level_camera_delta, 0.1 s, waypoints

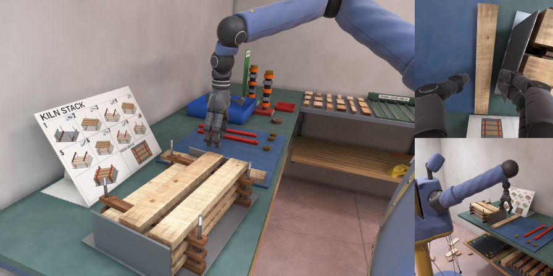R 54 379 913, 0 100 0, -37 0 -93, 62, tips 0 -43 176, 15 42 178, -15 42 178. Base. Camera 1372, 2 39 92, 100 -5 0

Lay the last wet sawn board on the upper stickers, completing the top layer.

R500502500500500500501t500500499i500501500m500500500 B500501500
